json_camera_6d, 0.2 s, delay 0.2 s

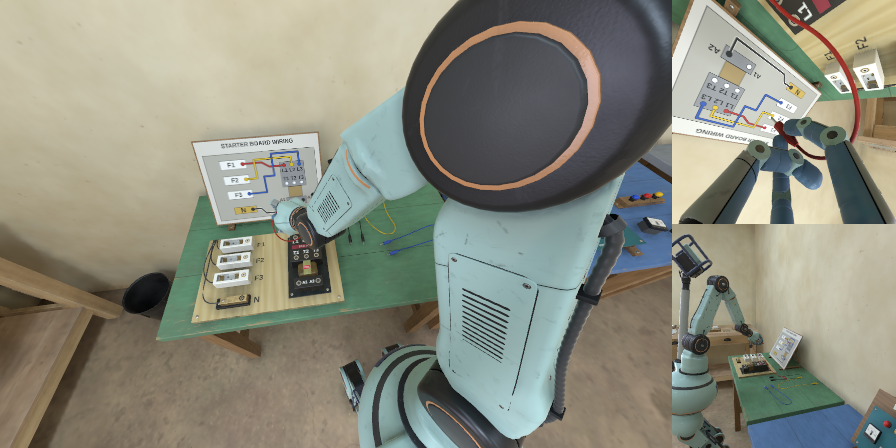R -161 -33 646, -53 -14 84, -82 33 -46, 17, tips 0 28 101, 11 2 145, -9 0 143. Base. Head -20 53. Camera 718, 0 -60 -80
{"arm": {"position": [-0.161, -0.033, 0.646], "rotation": [0.213, 0.932, 0.293, -0.823, 0.333, -0.460], "gripper": 0.017, "thumb": [0.000, 0.028, 0.101], "index": [0.011, 0.002, 0.145], "middle": [-0.009, 0.000, 0.143]}, "base": [0.000, 0.000, 0.000], "head": [-0.345, 0.927]}

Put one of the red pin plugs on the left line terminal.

{"arm": {"position": [-0.155, -0.025, 0.660], "rotation": [-0.031, 0.986, 0.165, -0.885, 0.050, -0.464], "gripper": 0.002, "thumb": [0.000, 0.028, 0.101], "index": [-0.004, -0.001, 0.137], "middle": [0.002, 0.001, 0.138]}, "base": [0.000, 0.000, 0.000], "head": [-0.345, 0.927]}
